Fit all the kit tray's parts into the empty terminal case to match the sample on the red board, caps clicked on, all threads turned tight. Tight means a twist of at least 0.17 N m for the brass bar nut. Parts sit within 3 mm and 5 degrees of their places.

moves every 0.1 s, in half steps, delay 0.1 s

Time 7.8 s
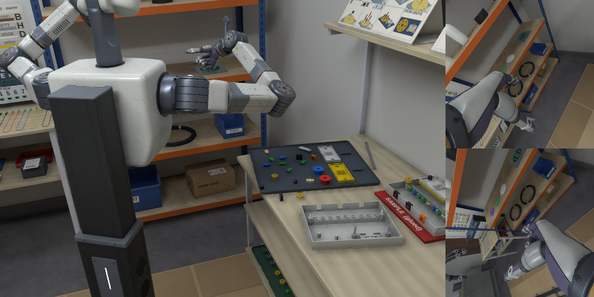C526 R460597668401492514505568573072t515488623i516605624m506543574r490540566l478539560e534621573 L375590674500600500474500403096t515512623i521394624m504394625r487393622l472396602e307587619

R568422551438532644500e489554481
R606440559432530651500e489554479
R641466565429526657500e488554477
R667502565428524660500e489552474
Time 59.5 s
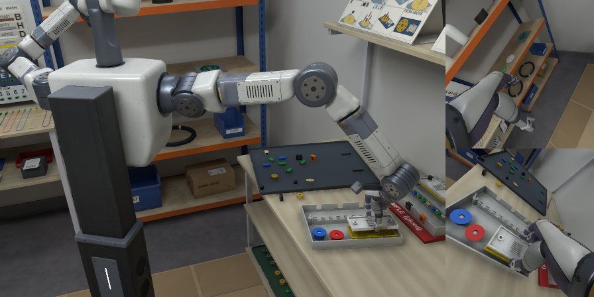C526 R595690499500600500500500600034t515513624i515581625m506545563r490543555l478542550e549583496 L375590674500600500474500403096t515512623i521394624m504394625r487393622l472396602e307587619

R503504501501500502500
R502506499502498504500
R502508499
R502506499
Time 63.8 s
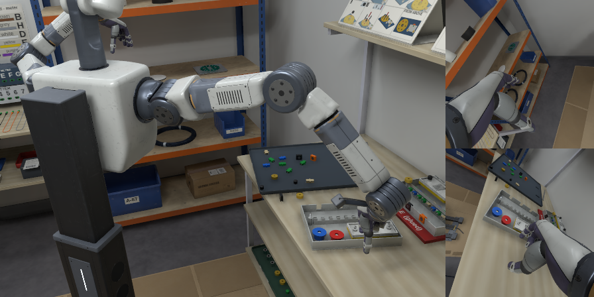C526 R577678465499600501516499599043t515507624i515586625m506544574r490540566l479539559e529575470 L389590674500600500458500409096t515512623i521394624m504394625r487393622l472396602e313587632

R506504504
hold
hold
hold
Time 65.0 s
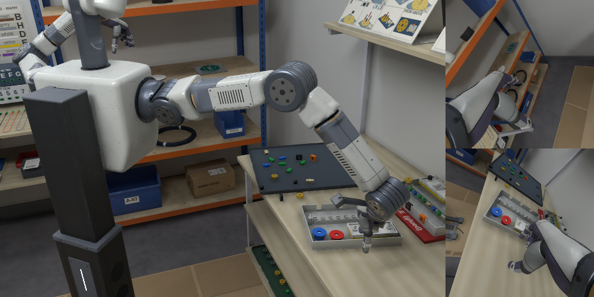C526 R576679469499600501515499599035t515512625i514580625m506544574r490540566l479539559e528572469 L390590675500600500458500409096t515512623i521394624m504394625r487393622l472396602e313587632

R456500584500498500500t500510500i501488500
R444500603500496500500t500509500i500494500
R439500611500496500500t500508500i500494500
R436500619500494500500t500502499i500495499
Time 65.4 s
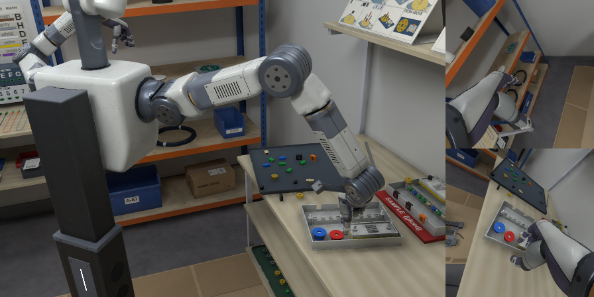C526 R566679488499600500514500599018t515523625i515570626m506544574r490540566l479539559e525563470 L390590675500600500458500409096t515512623i521394624m504394625r487393622l472396602e313587632

R436500619t500503500i500498500
R436500619502494499500t501505499i501494499r500500499
R437500617502494499500t500502500i500501500r500501500
R437500617502494499500t500505499i500494499m500500499r500500499 L500500500
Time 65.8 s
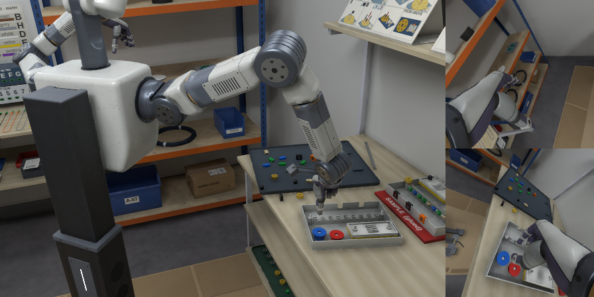C526 R555679509500600500510500599012t515527624i516565625m506544574r490540566l479539559e523559470 L390590675500600500458500409096t515512623i521394624m504394625r487393622l472396602e313587632

R439500616500494500500t499499501i499503501m500500501r500500501
R436502619500494500500
R435502617500494500500m500500501
R436502615500494500500t500499500i500501500
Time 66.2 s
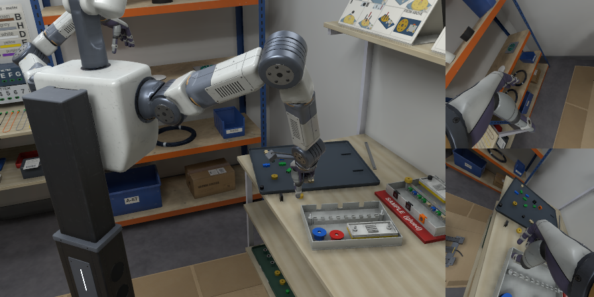C526 R543680532500600500506500600013t515527625i515567626m506544575r490540566l479539559e525560472 L390590675500600500458500409096t515512623i521394624m504394625r487393622l472396602e313587632

R436500615502494499500
R437502617502494499500
R439504616502494499500
R440512613500494500500
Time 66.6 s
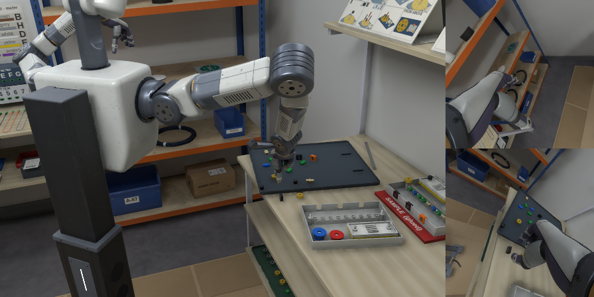C526 R531680555500600500502500600014t515526625i515567626m506544575r490540566l479539559e531568477 L390590675500600500458500409096t515512623i521394624m504394625r487393622l472396602e313587632

R445520609e533626516
R458540584
R473556553503498501500
R488560523
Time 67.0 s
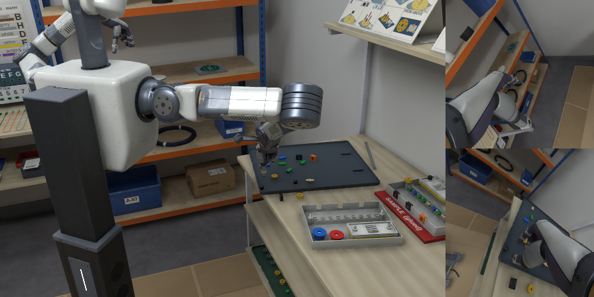C526 R521686573500600499500501600014t515526625i515567626m506544575r490540566l479539559e537591481 L390590675500600500458500409096t515512623i521394624m504394625r487393622l472396602e313587632

R496550511502498499500
R499532503
hold
hold
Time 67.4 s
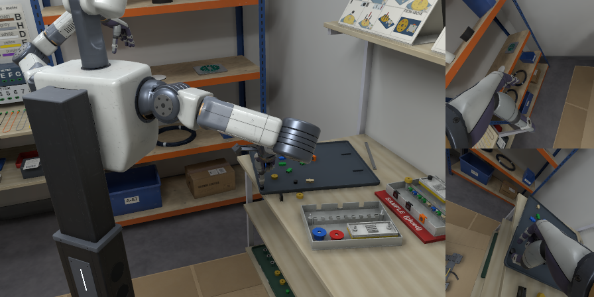C526 R520695575500600500499500600014t515526625i515567626m506544575r490540566l479539559e534611478 L390590675500600500458500409096t515512623i521394624m504394625r487393622l472396602e313587632

hold
hold
hold
hold
R503498501
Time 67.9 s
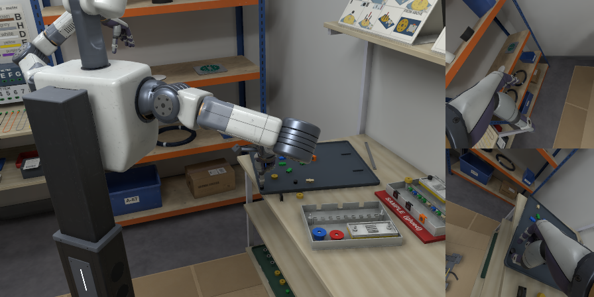C526 R520695575500600500499500600014t515526625i515567626m506544575r490540566l479539559e534611478 L390590675500600500458500409096t515512623i521394624m504394625r487393622l472396602e313587632

hold
R502500499
hold
hold
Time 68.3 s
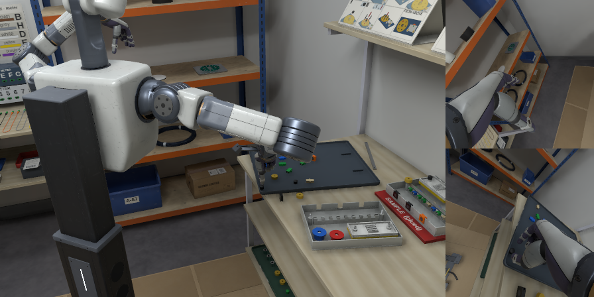C526 R520695575500600500499500600014t515526625i515567626m506544575r490540566l479539559e534611478 L390590675500600500458500409096t515512623i521394624m504394625r487393622l472396602e313587632

R499512498
R501524497
R501532497
R500530500
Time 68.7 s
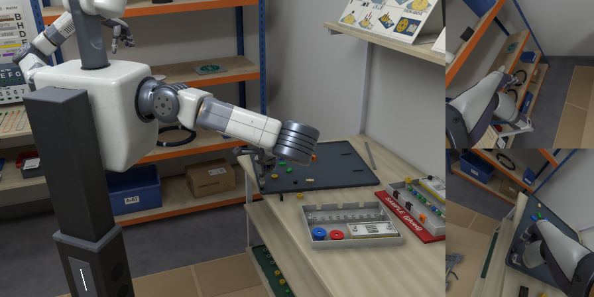C526 R520697575500600500499500600014t515526625i515567626m506544575r490540566l479539559e534613477 L390590675500600500458500409096t515512623i521394624m504394625r487393622l472396602e313587632

R500524500
R500514500
hold
hold
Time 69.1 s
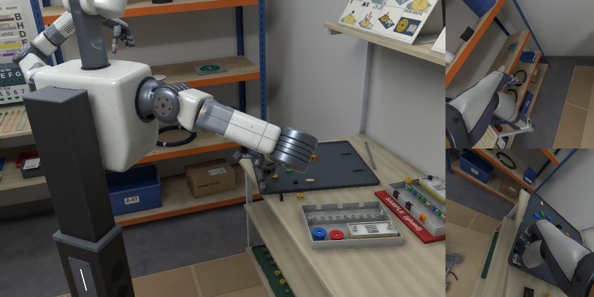C526 R520701575500600500499500600014t515526625i515567626m506544575r490540566l479539559e532617477 L390590675500600500458500409096t515512623i521394624m504394625r487393622l472396602e313587632

hold
Rt500506500i500495500
hold
Ri500494500
Rt501503500i501495500
Rt501505499i501494499m500500499r500500499
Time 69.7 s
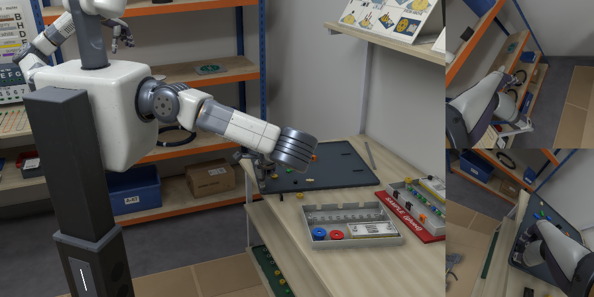C526 R520701575500600500499500600006t515532625i515563626m506544575r490540566l479539559e532617477 L390590675500600500458500409096t515512623i521394624m504394625r487393622l472396602e313587632

Rt501510497i502489497m500500497r500500497l500501498
R500500500t501513496i502487496l501500497
R500480500m500500497r500500497l501501497
R502454499t501510497m500500497r500500497l501501498
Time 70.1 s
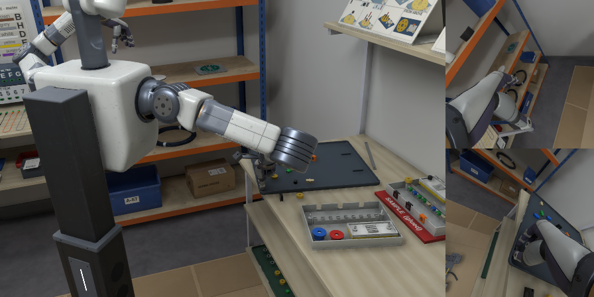C526 R520701575500600500499500600002t515535624i516560626m506544572r490540564l479539557e532617477 L390590675500600500458500409096t515512623i521394624m504394625r487393622l472396602e313587632

R508422494500502500500t501507498i501493497m500500497r500500497l501500498
R516408487500504500500t501504499i500496499m500500497r500500497l500500498
R537420469500506500500t501505499m500500497l500500498e518314536
R562442447500506500500i501495499m500500497r500501498e497318529
